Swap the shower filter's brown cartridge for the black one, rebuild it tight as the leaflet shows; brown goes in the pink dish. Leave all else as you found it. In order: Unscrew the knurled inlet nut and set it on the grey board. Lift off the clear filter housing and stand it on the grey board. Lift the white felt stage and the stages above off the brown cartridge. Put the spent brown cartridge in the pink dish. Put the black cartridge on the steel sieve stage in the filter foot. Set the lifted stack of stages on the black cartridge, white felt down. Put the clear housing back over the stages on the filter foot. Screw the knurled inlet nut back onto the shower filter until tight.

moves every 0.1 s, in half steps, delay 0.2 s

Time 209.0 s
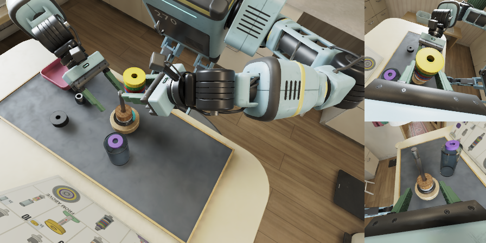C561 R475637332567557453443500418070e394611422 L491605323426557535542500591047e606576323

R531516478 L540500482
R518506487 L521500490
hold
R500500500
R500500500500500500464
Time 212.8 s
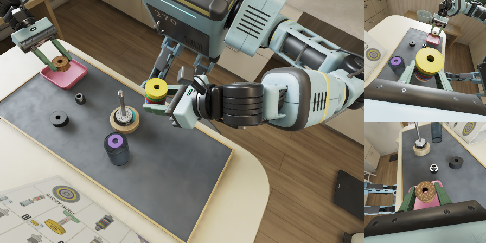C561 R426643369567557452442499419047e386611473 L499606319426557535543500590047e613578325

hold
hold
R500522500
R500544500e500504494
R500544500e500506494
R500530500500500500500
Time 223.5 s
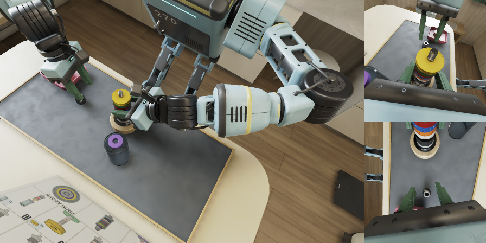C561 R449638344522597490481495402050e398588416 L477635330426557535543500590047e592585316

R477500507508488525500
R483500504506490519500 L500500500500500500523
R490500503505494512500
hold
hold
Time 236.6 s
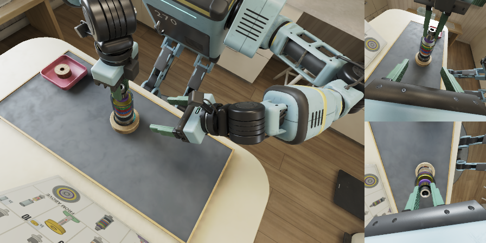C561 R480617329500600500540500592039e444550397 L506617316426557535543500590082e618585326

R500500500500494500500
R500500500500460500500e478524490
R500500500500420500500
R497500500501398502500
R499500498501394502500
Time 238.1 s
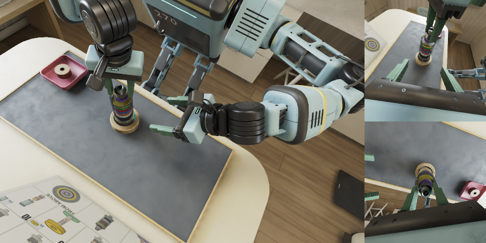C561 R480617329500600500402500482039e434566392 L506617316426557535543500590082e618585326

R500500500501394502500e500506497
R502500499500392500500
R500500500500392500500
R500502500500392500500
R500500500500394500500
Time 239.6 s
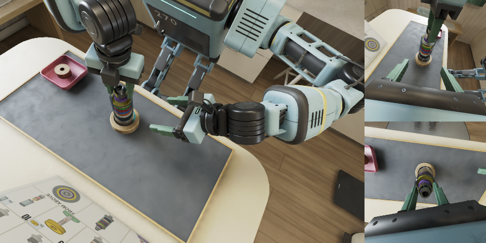C561 R480617329500600500600500500039e432577388 L506617316426557535543500590082e618585326

R500500500500474500500
hold
R500500500500500500477
hold
hold
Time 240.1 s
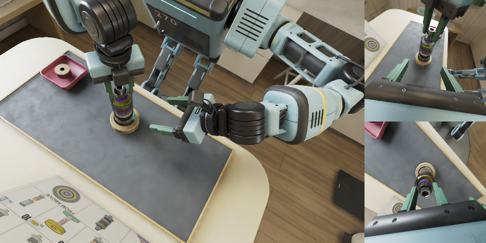C561 R480617329500600500592500539037e432578388 L506617316426557535543500590082e618585326

hold
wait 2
R500500500500544500500
R500500500500586500500
R502500499500604500500
R502500499500604500500e502482506
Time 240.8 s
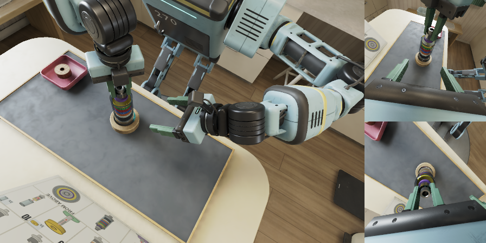C561 R480617329500600500598500519027e432577388 L506617316426557535543500590082e618585326

R500500500499606498500
R500500500497606500500
R500500500497604500500
R502500499497604500500
R502500499497604500500
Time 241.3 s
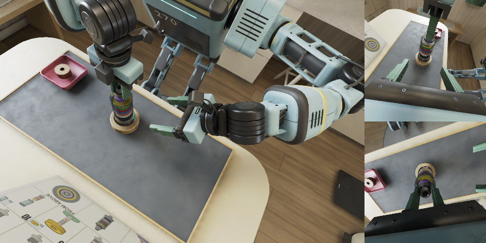C561 R480617329500600500571500430027e432574389 L506617316426557535543500590082e618585326

R502500499497606500500e502480506
R499500498497606500500
R499500498497606500500
R499500498497604500500
R502500499497604500500
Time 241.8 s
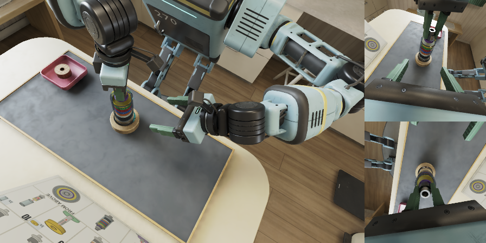C561 R480617330500600501482501402027e433570390 L506617316426557535543500590082e618585326

R502500499498604501500e507478508
R502500499498604501500
R500500500497606500500
R500500500497606500500
R499500498498606501500
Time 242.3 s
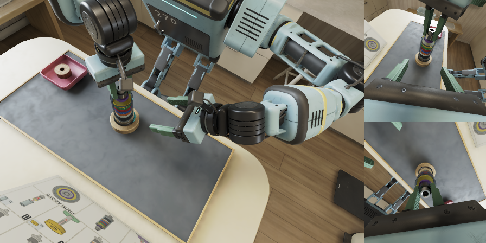C561 R480617329500600501409500459027e434565392 L506617316426557535543500590082e618584326

R502500499500606500500e514476507
R500500500498604501500
R500500500498604501500
R500500500500604500500
R500500500500606500500
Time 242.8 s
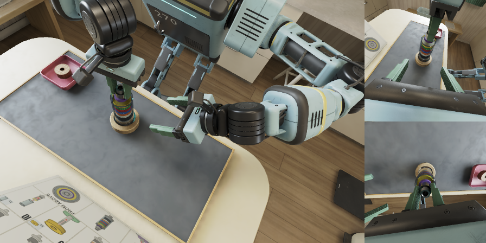C561 R480617329500600500415500552027e437560394 L506617316426557535543500590082e618585326

R500500500500606500500
R501500502500606500500e521472509
R501500502500604500500
R503500500500598500500
R503500500500570500500
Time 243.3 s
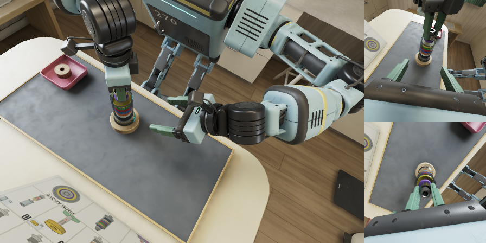C561 R480617329500600500496500600027e441553396 L506617316426557535543500590082e618585326

R501500502502538499512
R500500500502516499500
hold
R500500500
R500500500500492500500
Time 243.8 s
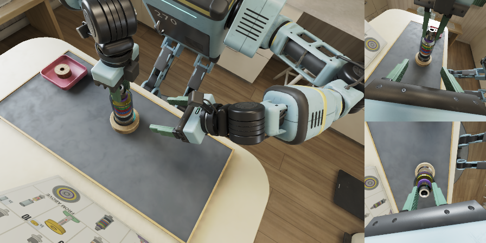C561 R480617329500600500540500592039e443551396 L506617316426557535543500590082e618585326

R500500500500456500500e484518493
R500500500500416500500
R497502500500396500500
R497500500500394500500
R500500500500394500500
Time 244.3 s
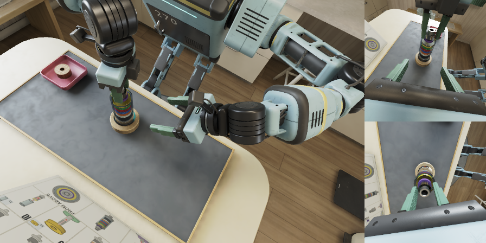C561 R480617329500600500499500600039e439556395 L506617316426557535543500590082e618584326

R502500499500394500500
R500500500501394502500
R499500498501394502500
R500500500500394500500
R500500500500392500500
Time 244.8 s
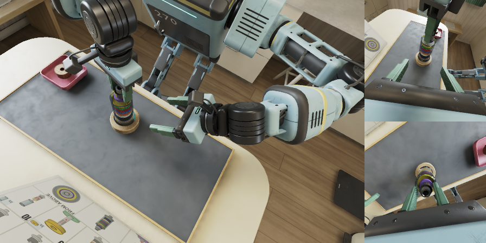C561 R480617329500600500416500555039e436562393 L506617316426557535543500590082e618584326

R500500500500392500500
R500500500501394502500
R500502500501394502500e497510497
R500500500500394500500
R500500500500392500500
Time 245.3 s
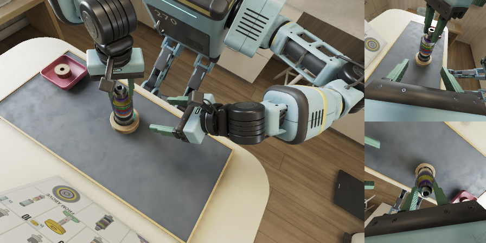C561 R480617329500600500408500460039e434567391 L506617316426557535543500590082e618584326

R500500500501392502500e499512496
R500500500501394502500
R500500500502394499500
R500502500502394499500
R499500498501392502500
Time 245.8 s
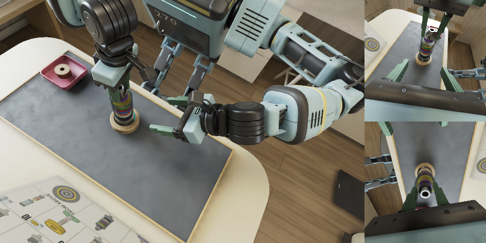C561 R480617329500600500483500401039e432571390 L506617316426557535543500590082e618585326

R500500500501392502500
R500500500500394500500
R500500500500394500500
R500500500501400502500e502504499
R500500500501436502500
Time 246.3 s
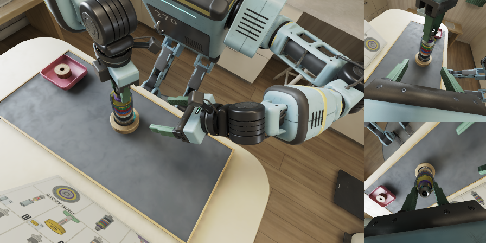C561 R480617329500600500573500432039e432576389 L506617316426557535543500590082e618585326

hold
hold
R500500500500500500477
hold
hold
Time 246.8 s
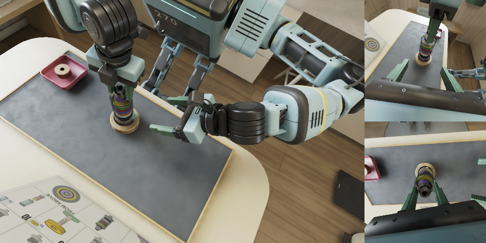C561 R480617329500600500593500464039e432576389 L506617316426557535543500590082e618585326

hold
hold
hold
R500500500499544498500
R500500500499588498500
R503500500499604498500
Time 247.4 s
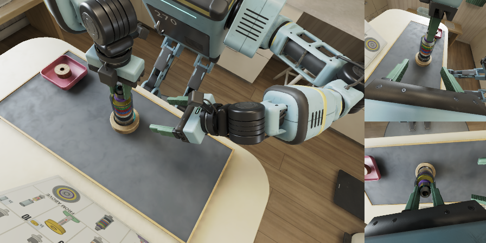C561 R480617329500600500588500453027e432575389 L506617316426557535543500590082e618585326

R503500500499604498500
R502500499499604498500
R502500499499606498500e501482507
R502500499497606500500
R502500499497604500500
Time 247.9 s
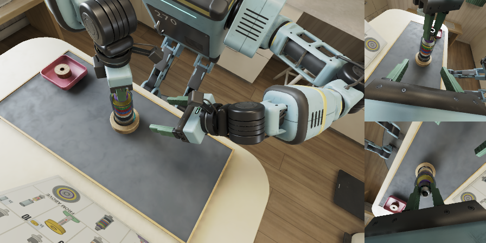C561 R480617329500600501511501401027e433572390 L506617316426557535543500590082e618585326

R502500499497604500500
R502500499497606500500
R502500499497606500500e502480509
R500500497497604500500
R500500497497606500500
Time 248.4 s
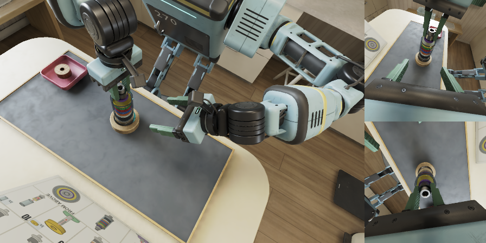C561 R480617330500600501424501435027e434568391 L506617316426557535543500590082e618585326

R500500497496606501500
R502500499496606501500
R502500499498604501500e511476507
R499500498498604501500
R500500500498606501500
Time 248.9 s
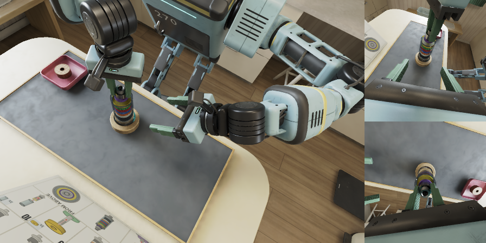C561 R480618329500600500403500526027e435563393 L506617316426557535543500590082e618585326

R500500500498606501500
R500500500498606501500
R500500500500606500500e516474510
R500500500500604500500
R500500500500604500500
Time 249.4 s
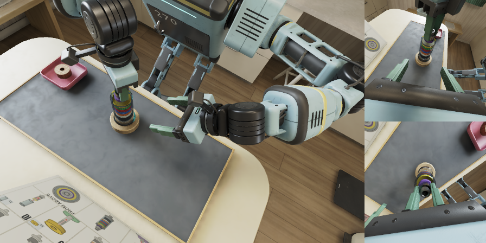C561 R480618329500600500468500595027e438557395 L506617316426557535543500590082e618585326

R501500502500600500500
R501500502500572500500
R503500500500540500512
hold
hold
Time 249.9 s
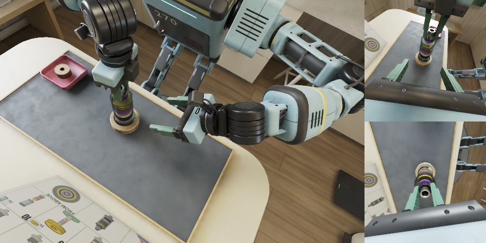C561 R480618329500600500539500592034e442553396 L506617316426557535543500590082e618585326

hold
R497500500500494500500
R497500500501456502500
R500500500501416502500
R500500500500398500500
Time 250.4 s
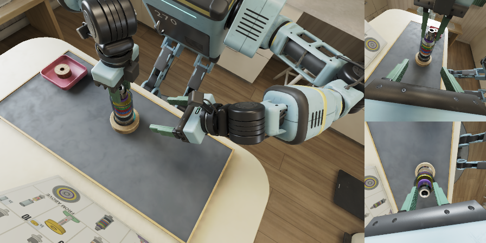C561 R480618329500600500528500596039e441554396 L506617316426557535543500590082e618585326

R500500500502394499500
R500500500502394499500e488520492
R500500500500394500500
R500500500498394501500
R499500498500394500500
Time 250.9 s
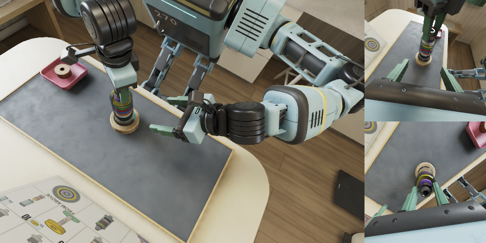C561 R480617329500600500437500577039e437559394 L506617316426557535543500590082e618585326

R499500498501394502500
R499500498501392502500
R500500500500392500500
R500502500500394500500e490516498
R500502500500392500500
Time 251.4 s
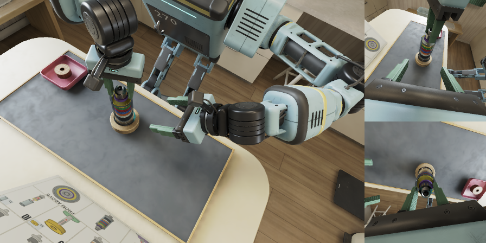C561 R480617329500600500401500490039e434566392 L506617316426557535543500590082e618585326

R500500500501392502500
R500500500501394502500
R500500500500394500500
R500500500500394500500
R500500500503394500500e500508497
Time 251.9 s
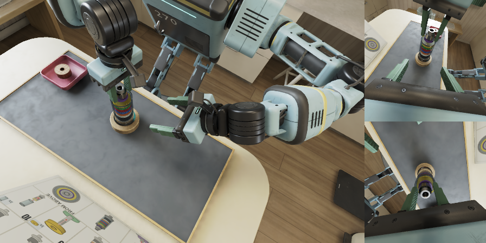C561 R480618329500600500454500411039e433570390 L506617316426557535543500590082e618585326

R500500500501392502500
R500500500501392502500
R500502500500394500500
R500500500500394500500
R498500501501394502500
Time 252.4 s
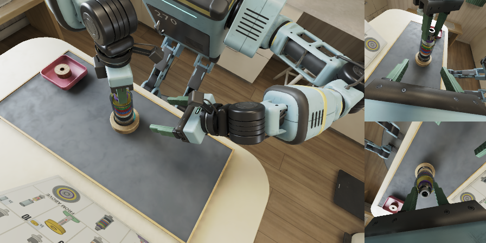C561 R480618329500600500549500413039e432574389 L506617316426557535543500590082e618585326

R500500500501400502500
R500500500502438499500
R500500500500476500500
hold
R502500499500500500477
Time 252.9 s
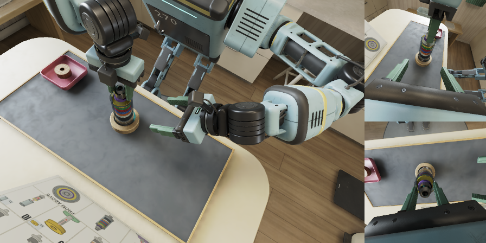C561 R480618329500600500593500463039e432577389 L506617316426557535543500590082e618585326

hold
hold
hold
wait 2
R500500500500548500500
R500500500500594500500
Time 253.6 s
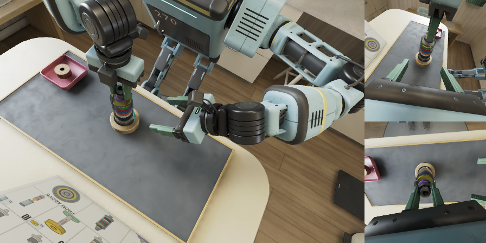C561 R480618329500600500593500463027e432576389 L506617316426557535543500590082e618585326

R500500500500610500500e502482506
R501500502500612500500
R501500502500612500500
R503500500499612498500
R502500499499612498500
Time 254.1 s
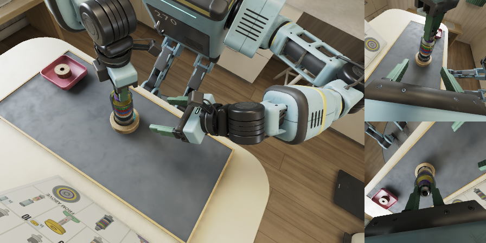C561 R480618329500600500533500406027e432573390 L506617316426557535543500590082e618585326

R502500499499614498500e502482506
R502500499499614498500
R502500499497612500500
R502500499497612500500
R502500499497614500500e505478509
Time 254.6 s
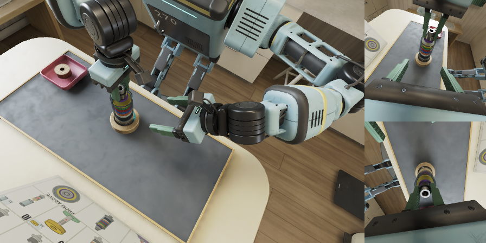C561 R480618330500600501435500424027e433569391 L506617316426557535543500590082e618585326

R502500499497612500500
R502500499497612500500
R502500499497612500500
R500500497497612500500e509472511
R500500497497612500500
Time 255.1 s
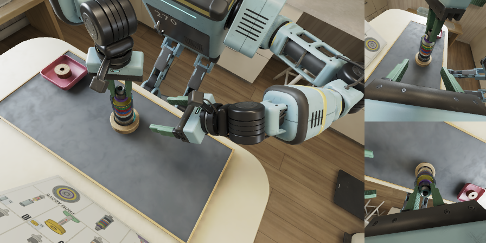C561 R480618330500600501402500518027e435564392 L506617316426557535543500590082e618585326

R502500499498614501500
R502500499498612501500
R500500500498612501500
R500500500498614501500
R500500500498606501500
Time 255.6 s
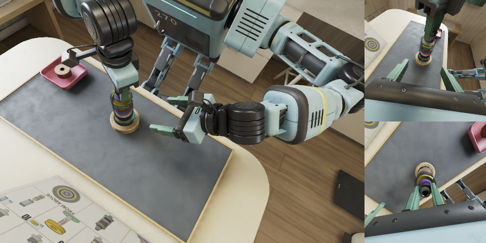C561 R480618329500600501465500594027e438557394 L506617316426557535543500590082e618585326

R500500500500568500500
hold
R498500501500508500500
hold
hold
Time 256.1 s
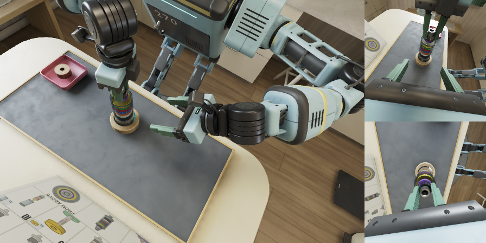C561 R480618329500600500524500597029e440555395 L506617316426557535543500590082e618585326

R500500500500504500521
hold
hold
R500500500
R500496500
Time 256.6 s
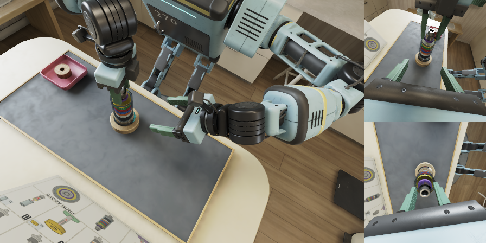C561 R480618329500600500526500597050e440555395 L506617316426557535543500590082e618585326

R500470500
R500440500
R500418500e511484507
R500408500e515484505
R498422501
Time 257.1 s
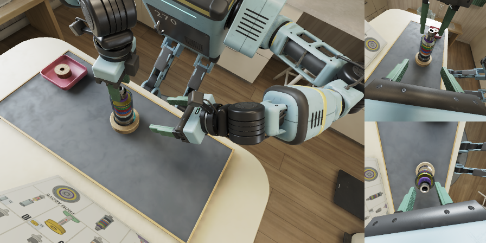C561 R480609329500600500526500597050e442552397 L506617316426557535543500590082e618585326

R498446501
R500472500
hold
R500500500
hold
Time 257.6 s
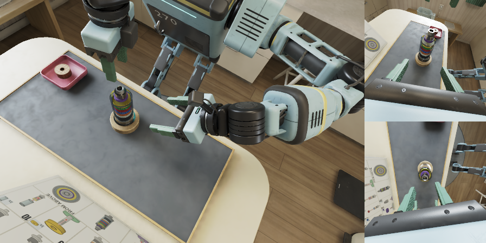C561 R480594329500600500526500597050e445549398 L506617316426557535543500590082e618585326

hold
hold
hold
hold
hold
